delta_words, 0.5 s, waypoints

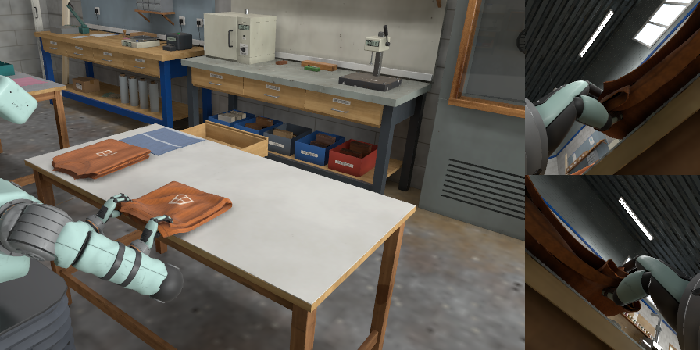R -280 742 1271, 58 24 78, 14 -97 19, 2, tips 14 33 103, 18 48 105, 6 47 105. L -443 741 1399, 58 24 78, -14 97 -19, 2, tips 14 -35 102, 17 -50 106, 2 -49 105. Base. Camera 1575, 1 40 92, 100 -3 0

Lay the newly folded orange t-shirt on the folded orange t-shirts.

R right 54 up 172 away 71 tipnear 21 tipleft 16 close 2t504532481i499477488m499487493 L right 53 up 172 away 72 tipnear 21 tipleft 16 close 2t503470482i499526487m502512494
